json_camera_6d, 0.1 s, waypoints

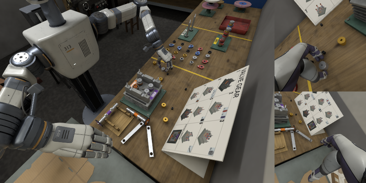R -145 157 400, 6 59 80, 100 -8 -1, 96, tips 15 -12 123, 21 106 124, 4 106 125, -13 107 122, -28 104 102. L 179 -161 892, 6 59 80, -79 -46 40, 36, tips 15 -21 125, 24 -72 125, 7 -73 126, -10 -40 66, -21 -39 59. Camera 657, -6 -59 -80
{"right": {"position": [-0.145, 0.157, 0.400], "rotation": [-0.056, -0.801, 0.596, 0.997, -0.081, -0.014], "gripper": 0.096, "thumb": [0.015, -0.012, 0.123], "index": [0.021, 0.106, 0.124], "middle": [0.004, 0.106, 0.125], "ring": [-0.013, 0.107, 0.122], "little": [-0.028, 0.104, 0.102]}, "left": {"position": [0.179, -0.161, 0.892], "rotation": [-0.605, 0.662, -0.443, -0.794, -0.459, 0.398], "gripper": 0.036, "thumb": [0.015, -0.021, 0.125], "index": [0.024, -0.072, 0.125], "middle": [0.007, -0.073, 0.126], "ring": [-0.010, -0.040, 0.066], "little": [-0.021, -0.039, 0.059]}}

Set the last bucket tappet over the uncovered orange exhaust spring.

{"right": {"position": [-0.144, 0.157, 0.400], "rotation": [-0.057, -0.801, 0.596, 0.996, -0.085, -0.019], "gripper": 0.096, "thumb": [0.015, -0.012, 0.123], "index": [0.021, 0.106, 0.124], "middle": [0.004, 0.106, 0.125], "ring": [-0.013, 0.107, 0.122], "little": [-0.028, 0.104, 0.102]}, "left": {"position": [0.179, -0.159, 0.896], "rotation": [-0.606, 0.662, -0.441, -0.793, -0.459, 0.402], "gripper": 0.036, "thumb": [0.015, -0.021, 0.125], "index": [0.024, -0.072, 0.125], "middle": [0.007, -0.073, 0.125], "ring": [-0.010, -0.041, 0.065], "little": [-0.021, -0.039, 0.059]}}
